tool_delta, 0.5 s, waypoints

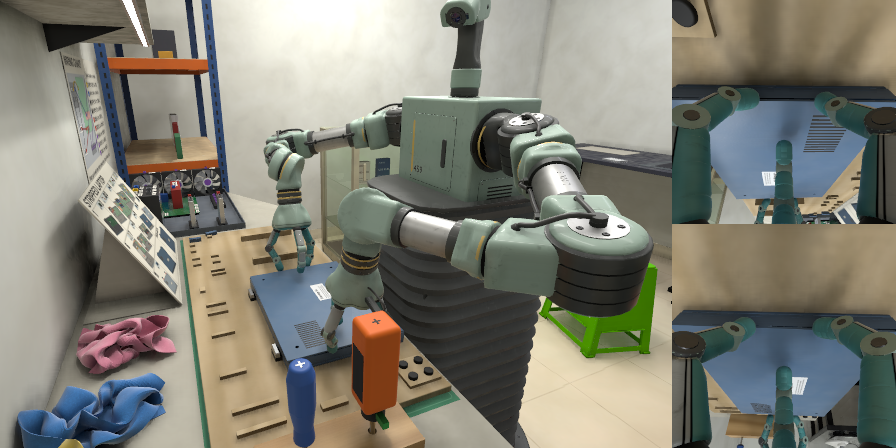R -100 413 867, 8 96 -27, 99 -11 -10, 60, tips 0 -38 147, 33 19 146, -33 19 147. L 18 412 590, -12 97 19, -59 9 -80, 59, tips 0 40 147, 35 -13 146, -30 -17 146. Base. Camera 467, 0 33 94, 100 0 0

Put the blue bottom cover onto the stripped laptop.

R499500503499500499485t500506499i495501500m500500500 L499500504500500501484t500495499i493497500m502501499 B500500500
